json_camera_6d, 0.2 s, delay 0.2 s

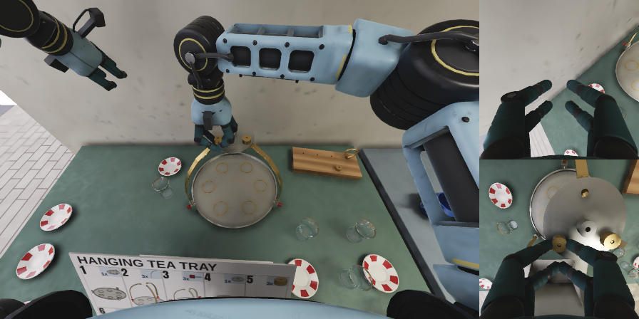R -58 -43 455, 0 61 79, 100 4 -4, 16, tips 19 -16 130, 19 17 130, -19 5 127, -19 -5 127. L -326 -219 453, 0 -4 100, 71 71 3, 21, tips 19 18 131, 19 -18 131, -19 -18 131, -19 18 131. Base. Head 0 52. Camera 633, 0 -61 -79
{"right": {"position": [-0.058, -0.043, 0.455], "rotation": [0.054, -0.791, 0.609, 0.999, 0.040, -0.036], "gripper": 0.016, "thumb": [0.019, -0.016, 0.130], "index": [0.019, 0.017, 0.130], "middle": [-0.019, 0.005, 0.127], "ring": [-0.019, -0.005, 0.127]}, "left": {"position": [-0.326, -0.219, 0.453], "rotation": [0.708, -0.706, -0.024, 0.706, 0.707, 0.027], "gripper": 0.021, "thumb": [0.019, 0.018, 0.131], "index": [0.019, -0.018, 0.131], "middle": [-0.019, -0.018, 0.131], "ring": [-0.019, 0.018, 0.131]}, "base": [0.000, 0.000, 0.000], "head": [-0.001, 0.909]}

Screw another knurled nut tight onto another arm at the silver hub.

{"right": {"position": [-0.065, -0.043, 0.454], "rotation": [0.388, -0.728, 0.565, 0.922, 0.308, -0.237], "gripper": 0.001, "thumb": [0.019, 0.009, 0.117], "index": [0.019, -0.021, 0.107], "middle": [-0.019, -0.022, 0.108], "ring": [-0.019, 0.022, 0.108]}, "left": {"position": [-0.326, -0.219, 0.453], "rotation": [0.708, -0.706, -0.024, 0.706, 0.707, 0.027], "gripper": 0.021, "thumb": [0.019, 0.019, 0.131], "index": [0.019, -0.019, 0.131], "middle": [-0.019, -0.019, 0.131], "ring": [-0.019, 0.018, 0.131]}, "base": [0.000, 0.000, 0.000], "head": [-0.001, 0.909]}
